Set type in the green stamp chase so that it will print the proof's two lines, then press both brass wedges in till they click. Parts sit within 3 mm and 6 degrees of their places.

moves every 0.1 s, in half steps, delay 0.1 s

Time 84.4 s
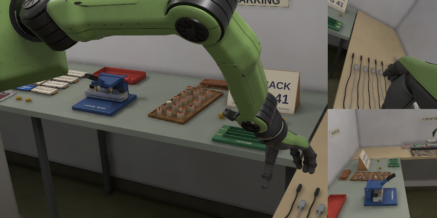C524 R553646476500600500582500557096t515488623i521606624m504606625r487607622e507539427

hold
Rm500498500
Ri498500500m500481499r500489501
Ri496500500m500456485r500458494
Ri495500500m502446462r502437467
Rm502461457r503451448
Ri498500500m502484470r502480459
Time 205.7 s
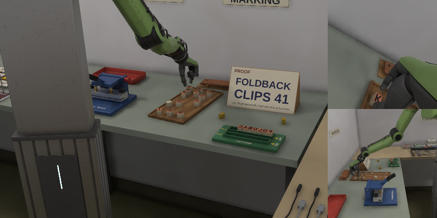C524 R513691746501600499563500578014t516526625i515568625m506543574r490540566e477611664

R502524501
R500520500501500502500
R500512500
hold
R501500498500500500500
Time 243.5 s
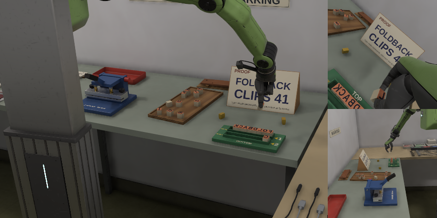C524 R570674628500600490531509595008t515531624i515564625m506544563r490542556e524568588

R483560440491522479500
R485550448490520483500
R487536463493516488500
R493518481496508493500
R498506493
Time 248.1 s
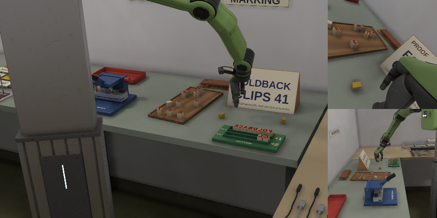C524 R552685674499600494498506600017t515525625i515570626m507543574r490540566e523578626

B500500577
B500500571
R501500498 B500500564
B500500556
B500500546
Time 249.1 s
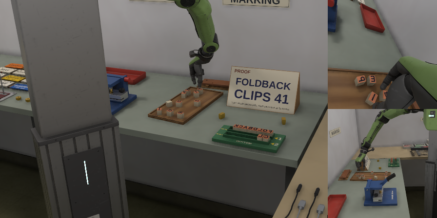C524 R521685727501600494461506592017t515525625i515570626m507543574r490540566e511578671

hold
hold
hold
R495512497504504501500
R491524494510508501500
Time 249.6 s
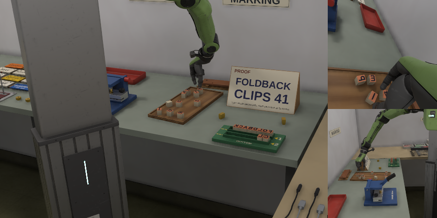C524 R521685727501600495461505592017t515525625i515570626m507543574r490540566e511579670

R493520494
hold
R499502502
hold
hold
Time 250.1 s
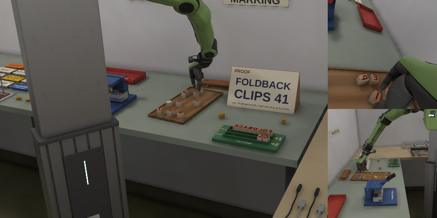C524 R520688726501600499464501593017t515525625i515570626m507543574r490540566e511582667

R498502506501500496500
R497508510505500491500
R494516513506500487500
R494520513507500483500
R494520509506500485500
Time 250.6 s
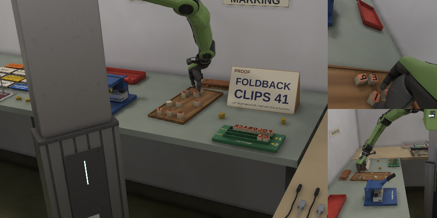C524 R520690728507600502464501593017t515525625i515570626m507543574r490540566e510585666

R497520503506500487500
R496520499505500489500
R496518499505500491500
R498510499
R500504500
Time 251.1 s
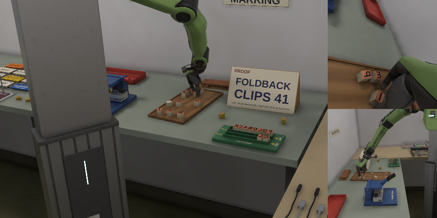C524 R519695729518598506464500593017t515525625i515570626m507543574r490540566e508590663

hold
Rt500506500i500494500
Ri500493500
Rt499506499i500492499
Rt500503499
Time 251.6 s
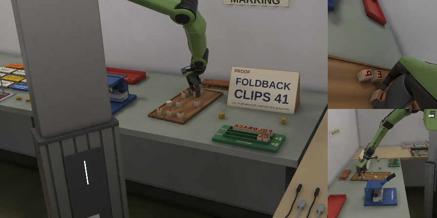C524 R519696729518598507464500593011t515529625i515565626m507543574r490540566e508590663

Rt500507498i501492498m500500499r500500499
Rt501511497i502489497m500500497r500500497
Rt501512497i502488496
Ri502488496m500500497r500500497
Rt501512497m500500497r500500497
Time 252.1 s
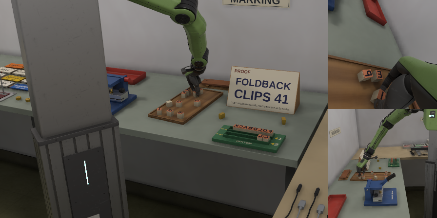C524 R519696729518598507464500593008t515530624i516562625m507543571r490540563e508590663

Rm500500497
Rm500500497r500500497
R500496500
R502484501497500505500m500500497r500501497
R505466503491498510500
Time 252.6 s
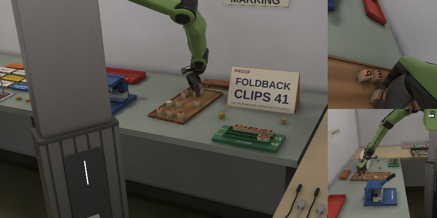C524 R519695729518598506464500593008t515530624i516562625m507544567r490540559e508590663

R505448512488496513500t502512497m500500497
R500440523484496514500m500501498r500501499
R493444533485496508500
R488458538488494499500
R491476527i501489497m500501499r499502499
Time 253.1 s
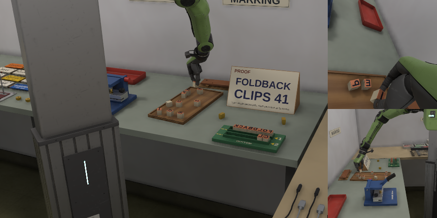C524 R519683734508600495461508592008t516530624i516562625m507544563r490542556e511573677

hold
hold
R501500498
hold
B500500495
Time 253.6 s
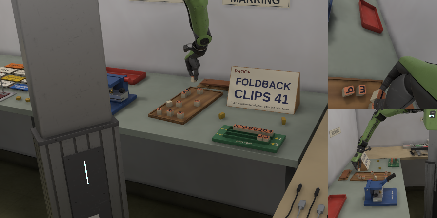C524 R518681736510599494460510591009t516531624i515563626m507545563r489544555e511572678

B500500484
B500500471
R503500497 B500500459
B500500449
R501500496 B500500441
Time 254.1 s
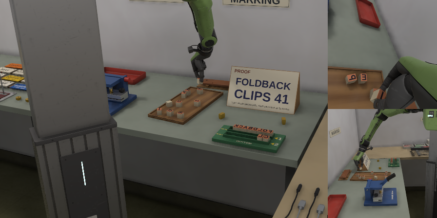C524 R528681725509599493468510594009t516531624i515563626m507545563r489544555e517572666

R501500498 B500500433
B500500427
B500500421
R501500498 B500500419
B500500417
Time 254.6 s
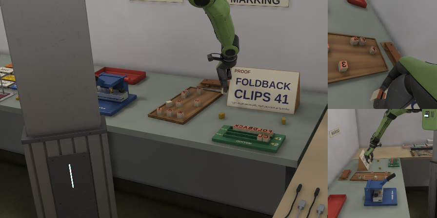C524 R551681689507599491493510599009t516531624i515563626m507545563r489544555e525572634

B500500418
B500500420
B500500425
B500500431
B500500439
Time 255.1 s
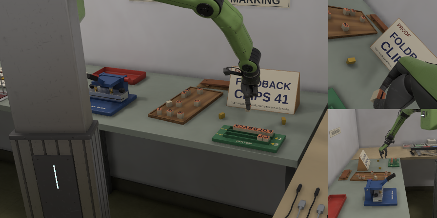C524 R565681644504599489521510597009t516531624i515563626m507545563r489544555e524572599

B500500447
R499498504 B500500457
B500500468
R499498504498500499500 B500500480
hold
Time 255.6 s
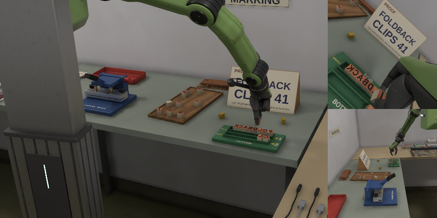C524 R567681619502599489536509593009t516531624i515563626m507545563r489544555e520572583

R499500504
hold
hold
hold
hold
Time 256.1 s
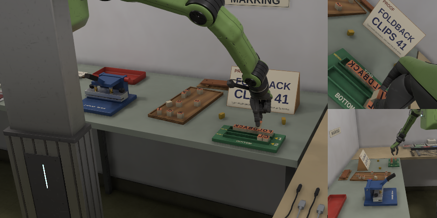C524 R566681617502599488538510592009t516531624i515563626m507545563r489544555e520572582

R493510502499504496500
R489522503498508491500
R484526504499510489500
R484524504499510489500
R491514504
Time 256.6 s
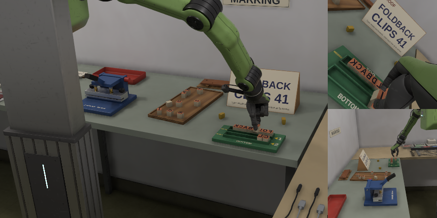C524 R564685617507599487543509590009t516531624i515563626m507545563r489544555e518575579

hold
hold
R498508499503500497500t500512496
R495518497506502493500
R495522497506502493500
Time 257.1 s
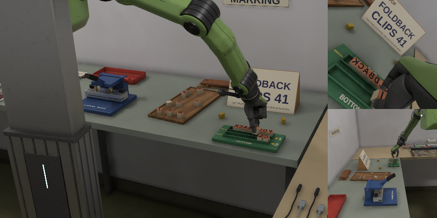C524 R563688617511599488545505589008t515531624i515563626m507545563r489544555e514580576

R497520497504502493500
R498518499503500495500
R498516499503500495500
R500512500
R501510498501502496500
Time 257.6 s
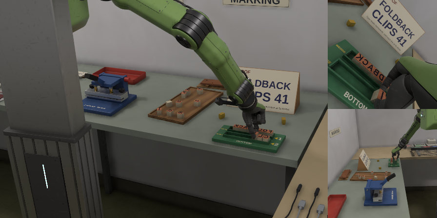C524 R563692617516598491546501589008t515531624i515563626m507545563r489544555e510587574

R501508498501502496500
R503504497
hold
R501500498
hold
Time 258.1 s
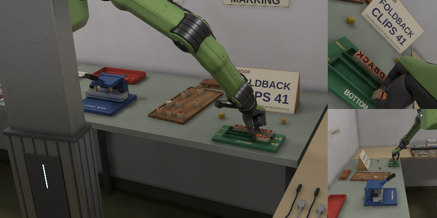C524 R564694616517598491547500588008t515531624i515563626m507545563r489544555e509589574

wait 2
Rt501508498i501491497
Rt500503499i500497499
Rt500499500i500501500
Rt500498500i500502500
Rt500497500i500503500
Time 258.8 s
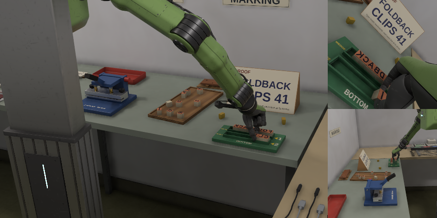C524 R564694616517598492547500588010t515530624i515564626m507545563r489544555e509589574

Rt500497500
Rt500498500i500502500m500499502r500499502
Rm500499505r501498506
R500496500502500501500m499499506r501497506
R502482501502498507500r500498507
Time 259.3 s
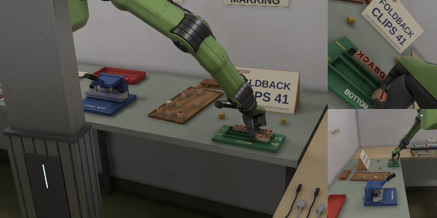C524 R564694616517598492547500588014t515527624i515568626m507544566r490542559e509589574

R503468503503500513500r500499505
R507460519504512518500m500500502
R510460538506526516500m500500502
R511472553506540508500m500500502r500500501
R505486557506550500500i500499500m500500502
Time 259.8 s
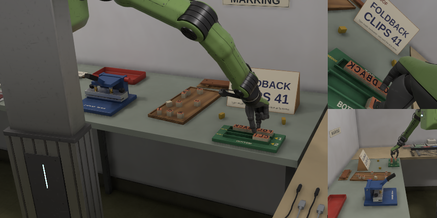C524 R565686620506600494554502584014t515527624i515568626m506544570r490540565e515580577

R496496553508554494500m500500502
R490496545509554490500m500500502
R484498537509554490500m500500502
R482498530510554492500m500500502
R479498523510552494500
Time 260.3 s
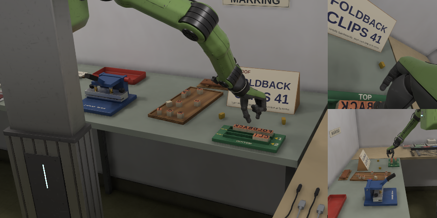C524 R563684634508600499588493547014t515527624i515568626m506543573r490540566e513586577

R478498519508548494500
R481500516507540496500
R487500511505528497500
R495498505502516499500
hold
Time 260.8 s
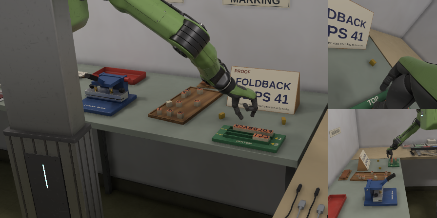C524 R559684638512599502598488513014t515527624i515568626m506543574r490540566e508595577

R501500498
hold
hold
hold
B500500503
B500500513
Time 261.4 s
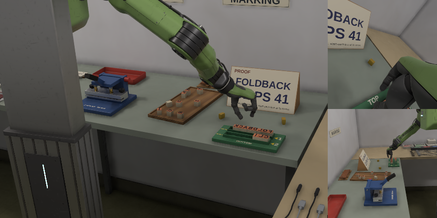C524 R559684638512599502599488512014t515527624i515568626m506543574r490540566e508595578

B500500527
R499500504 B500500542
B500500555
R499500504 B500500565
B500500572
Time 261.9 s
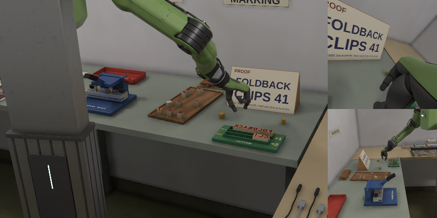C524 R554684663512599504595488527014t515527624i515568626m506543574r490540566e513595595

R498500501 B500500576
B500500577
R498498501500498500500 B500500576
B500500571
B500500565
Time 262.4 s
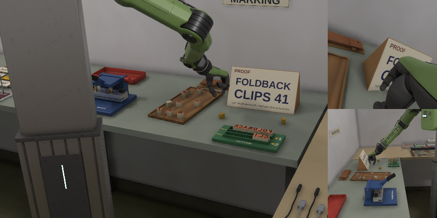C524 R537684702510599507584488552014t515527624i515568626m506543574r490540566e515595626

B500500554
R501500498 B500500542
R502500499 B500500528
B500500513
R503500497500502500500
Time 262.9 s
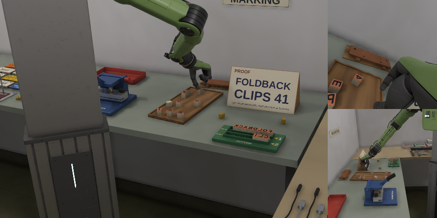C524 R524684720509599508577488563014t515527624i515568626m506543574r490540566e513595641

hold
hold
hold
hold
R495502505502512501500
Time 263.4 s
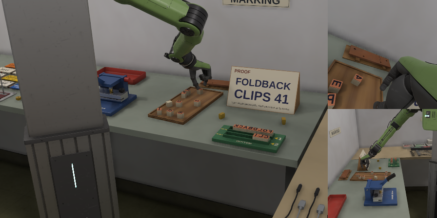C524 R525684719509599508577488562014t515527624i515568626m506543574r490540566e513595641

R488506507504524501500
R477508515505538503500
R470506519505548505500
R462506525504556507500
R460504526502556507500
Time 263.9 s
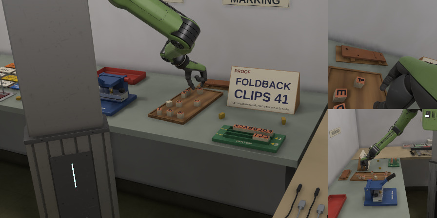C524 R519686723509599509594489531014t515527624i515568626m506543574r490540566e503611644

R457502528500556508500
R456502525497556510500
R456504523497556510500
R459506520495552509500
R465506515496542507500
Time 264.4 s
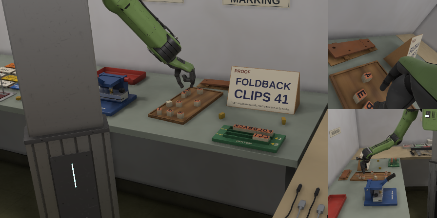C524 R508687729504600504598497482014t515527624i515568626m506543574r490540566e487624659

R472506511497530505500
R486504505497516503500
R495502503
hold
R500500500500500500500
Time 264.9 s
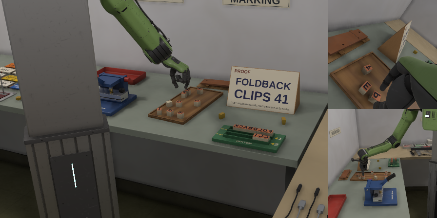C524 R504688731501600502595499469014t515527624i515568626m506543574r490540566e482626665

R502502499
R510508494502502499500
R517518490505502497500
R515524490500502500500
R507524496495500503500
R500522500495500505500
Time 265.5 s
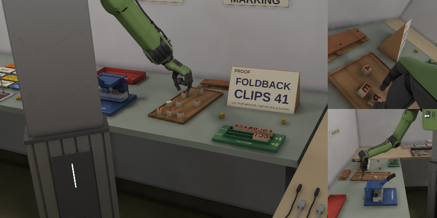C524 R507692729502600502594499467014t515527624i515568626m506543574r490540566e482626665

R499520502495500503500
R500512500
R500504500
R498500499500500500500
Rt500503501i500494500
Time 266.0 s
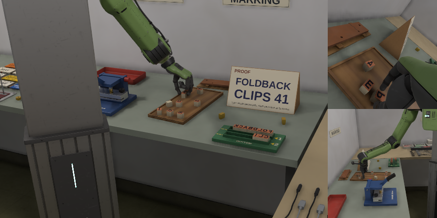C524 R507695729499600499594500467014t515527624i515568626m506543574r490540566e481626666

hold
Rt500504500i500493499
Rt500506500i500495500
Rt500503499i500497499
Rt501507498i501493498m500500499r500500499
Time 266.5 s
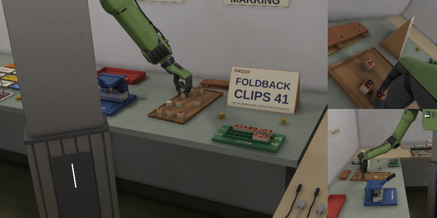C524 R506695729499600499594500467007t515531625i515561626m506543574r490540566e481626666

Rt501510497i502489496m500500497r500500497
Rt501512496i502489496
Ri502488496m500500497r500500497
Rm500500497r500500497
Rm500500497
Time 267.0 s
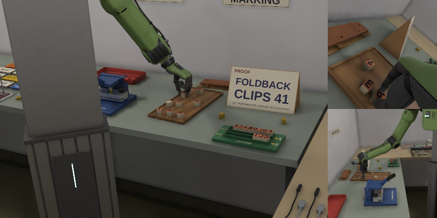C524 R506695729499600499594500467005t515532624i516560625m506544570r490540562e481626666

Rm500500497r500500497
hold
R500496500m500500497r500501497
R500482500501500498500
R500466500501498496500m500500497r500501498
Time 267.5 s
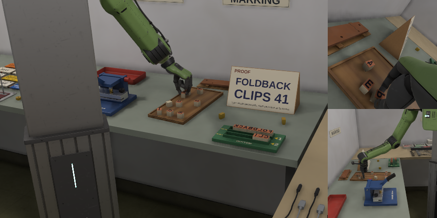C524 R507695729500600499594500467005t515532624i516560625m507544566r490541558e481626666

R499458498502488494500
R498460493499476496500
R498476491501462498500m500501499r500501499
R500492492500448500500
R500502492500442500500
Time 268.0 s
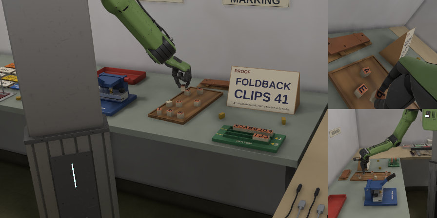C524 R506687728503600500599497487006t515532624i516560625m507545563r490542556e488624657

R498500493501440498500
R496500493501442498500
R497502489501446498500
R498506485499456498500
R500506485499466498500
